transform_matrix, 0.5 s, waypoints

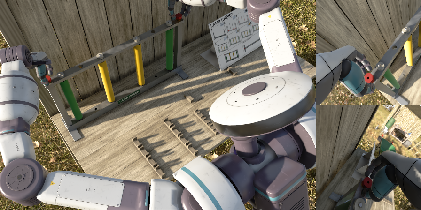R 895 -363 406, 0 -1 -100, -2 -100 1, 42, tips 21 26 153, 33 89 155, 9 90 155. L 897 354 408, 0 1 -100, -89 45 1, 40, tips 21 -27 153, 34 -88 154, 9 -88 154. Base. Camera -99 435 1326, 51 -33 -80, -58 -82 -4
right matrix: 1.000 -0.017 -0.004 0.895 -0.017 -1.000 -0.006 -0.363 -0.004 0.006 -1.000 0.406; gripper: 0.042; thumb: 0.021 0.026 0.153; index: 0.033 0.089 0.155; middle: 0.009 0.090 0.155
left matrix: -0.454 -0.891 -0.003 0.897 -0.891 0.454 0.007 0.354 -0.005 0.006 -1.000 0.408; gripper: 0.040; thumb: 0.021 -0.027 0.153; index: 0.034 -0.088 0.154; middle: 0.009 -0.088 0.154
base: 0.000 0.000 0.000

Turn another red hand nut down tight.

right matrix: 0.953 0.302 -0.001 0.896 0.302 -0.953 0.000 -0.363 -0.001 0.000 -1.000 0.405; gripper: 0.041; thumb: 0.021 0.027 0.153; middle: 0.009 0.089 0.154
left matrix: 0.348 -0.938 0.000 0.896 -0.938 -0.348 -0.001 0.354 0.001 0.000 -1.000 0.406; middle: 0.009 -0.089 0.155
